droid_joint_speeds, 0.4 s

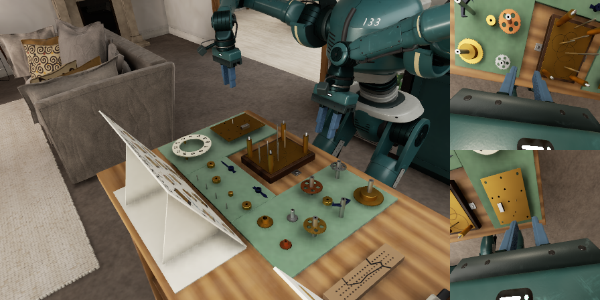R joints 128 63 -124 118 -74 84 -131, 389 -284 169, -1 0 -100, 0 -100 0, 28. L joints 126 34 -123 135 -91 63 -84, 351 121 130, 25 -1 -97, 0 -100 1, 32. Torso joints 348. Base. Camera 976 634 621, -42 -72 -56, -82 56 -10

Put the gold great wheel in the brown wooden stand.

[0.00, 0.00, 0.00, 0.00, 0.00, 0.00, 0.00, 0.75, -0.13, 0.91, -0.08, -0.11, 0.14, 0.35, -1.01, 0.71, 0.001, 0.000, 0.000, 0.000]
